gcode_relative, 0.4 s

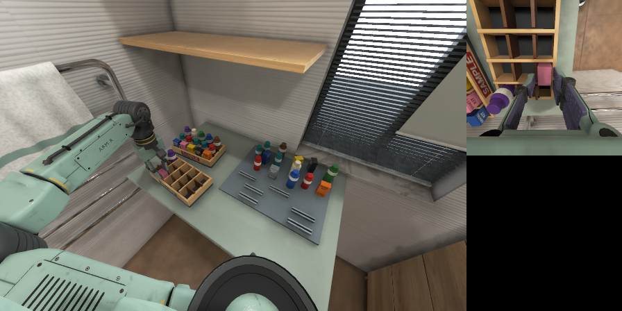R 550 406 80, 0 0 -100, -93 36 0, 32. Base. Camera 235 22 545, 70 19 -69, 26 -96 0

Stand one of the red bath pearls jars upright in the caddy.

G91 G1 X0.5 Y-1.9 Z21.9 A0.0 B0.0 C-0.5 S31.8
